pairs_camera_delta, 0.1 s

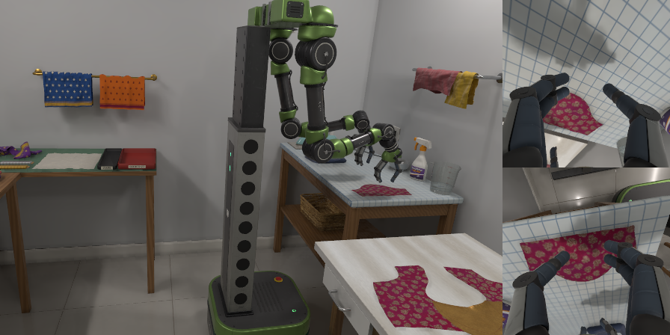R 628 52 1798, -10 93 34, -98 -4 -19, 50, tips 0 -34 146, 12 34 147, -12 34 147. L 589 -32 2014, -4 95 31, 81 -15 57, 50, tips 0 34 145, 12 -33 147, -12 -33 147. Base. Camera 1478, 6 -95 -30

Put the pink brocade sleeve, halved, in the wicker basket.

R: position x=+7 y=+9 z=+7 rotation rx=+0.4 ry=-0.8 rz=-0.4 grip=+1 thumb thumb_x=+0 thumb_y=-2 thumb_z=+0 index index_x=+0 index_y=-1 index_z=+0 middle middle_x=+0 middle_y=-1 middle_z=+0 | L: position x=+10 y=+24 z=-34 rotation rx=-2.7 ry=+8.5 rz=+2.8 grip=+1 thumb thumb_x=+0 thumb_y=+0 thumb_z=+0 index index_x=+0 index_y=+0 index_z=+0 middle middle_x=+0 middle_y=+0 middle_z=+0 | base forward=+0 left=+0 turn_left=+0.0
